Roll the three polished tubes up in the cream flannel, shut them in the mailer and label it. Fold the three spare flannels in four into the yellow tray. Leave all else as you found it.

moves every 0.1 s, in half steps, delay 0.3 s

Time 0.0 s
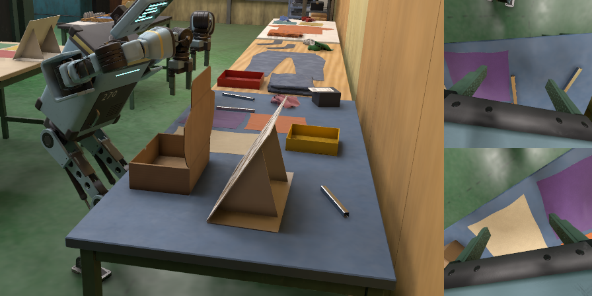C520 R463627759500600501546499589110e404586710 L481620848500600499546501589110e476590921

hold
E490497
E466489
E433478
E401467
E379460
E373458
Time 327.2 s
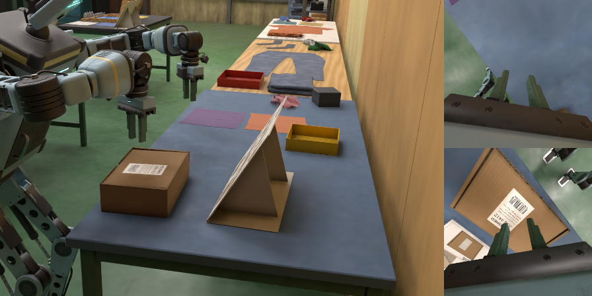C520 R444624605500600500425500566033e399579544 L476626729500600500562500422034e420580782

B507535499
R500500500 B507536499
B507537499
B508538499
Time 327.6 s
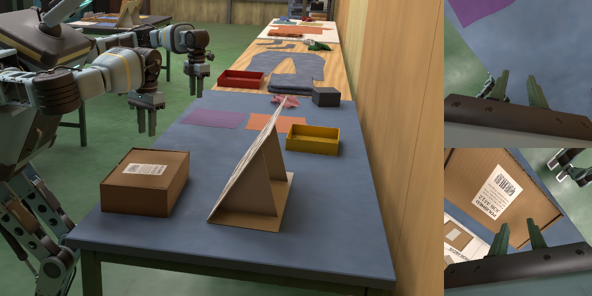C520 R449624618500600500425500566033e404579558 L481626742500600500562500422034e426580796

B508538499
B508539499
B508539498
B509539498
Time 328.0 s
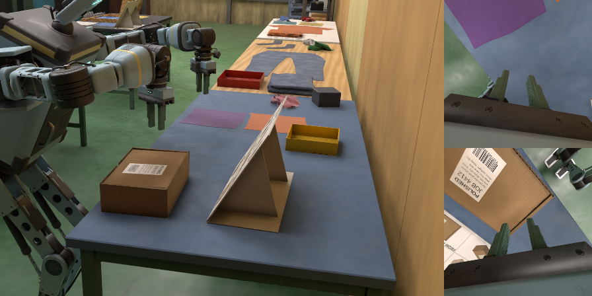C520 R454624632500600500425500566033e408579570 L486626756500600500562500422034e431580808

B509540499
B508540499
B508540499
L498500500 B508540499
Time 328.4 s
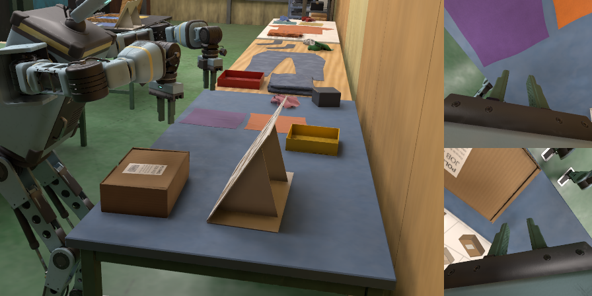C520 R461624650500600500426500567033e416579591 L494626774500600500562500421034e439580828

B508539499
R500500500 B508539499
B509539499
B509539499
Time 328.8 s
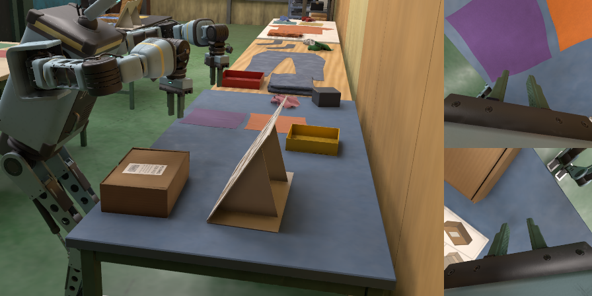C520 R467624667500600500426500567033e421579607 L501626791500600500561500421034e446580845

B508538498
B507537498
B507536499
B508536499
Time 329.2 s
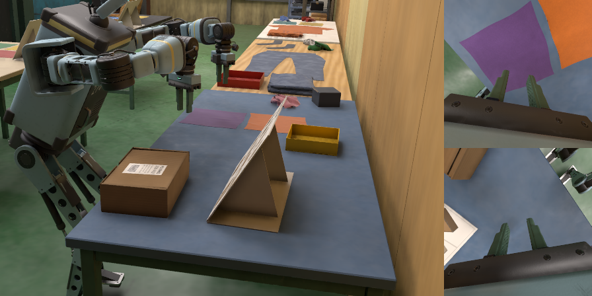C520 R474624683500600500426500567033e427579624 L507626807500600500561500421034e453580861

B508535499
B507534499
B506532499
B506531499
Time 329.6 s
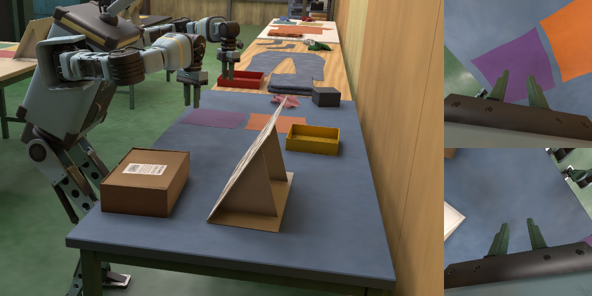C520 R479624698500600500426500568033e433579639 L514626821500600500561500421034e459580876

B506530499
B506529499
B506528499
B506526500
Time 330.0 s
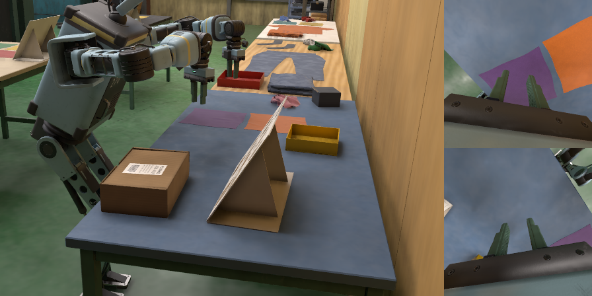C520 R484624711500600500427500568033e438579652 L519626834500600500561500420034e465580889

B505524500
B505523499
B505521499
B504519499
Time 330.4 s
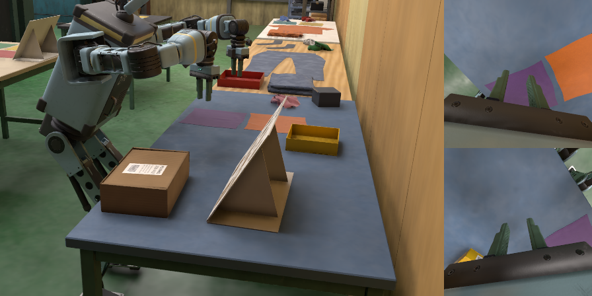C520 R488624721500600500427500568033e441579660 L523626845500600500560500420034e468580898

B503518500
B503516500
B503514500
B503512499
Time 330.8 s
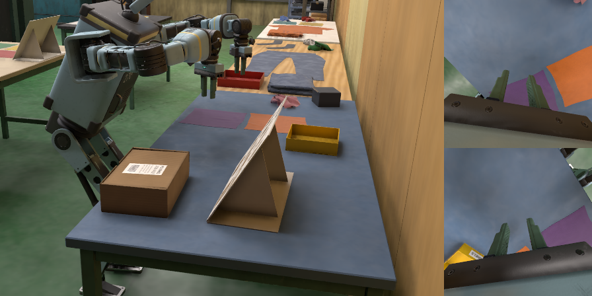C520 R492624731500600500427500568033e445579671 L528627854500600500560500420034e473580908

B502510499
B502508500
B501506500
B501504500
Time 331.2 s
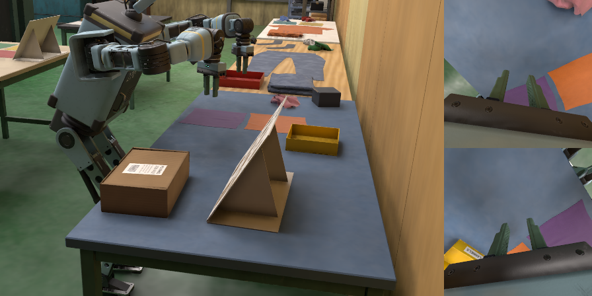C520 R494624736500600500427500568033e447579676 L530627860500600500560500420034e475580913

B501503500
hold
hold
hold
